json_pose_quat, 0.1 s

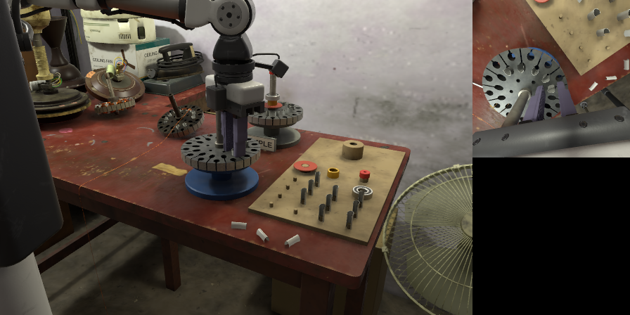R 613 -125 93, 0 0 -100, -62 -78 -1, 22. Base. Camera 9 -319 354, 87 28 -41, 30 -95 -1
{"arm": {"position": [0.613, -0.125, 0.093], "rotation": [0.002, -0.944, 0.329, -0.001], "gripper": 0.022}, "base": [0.000, 0.000, 0.000]}

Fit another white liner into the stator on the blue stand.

{"arm": {"position": [0.613, -0.125, 0.095], "rotation": [0.003, -0.945, 0.328, -0.001]}}
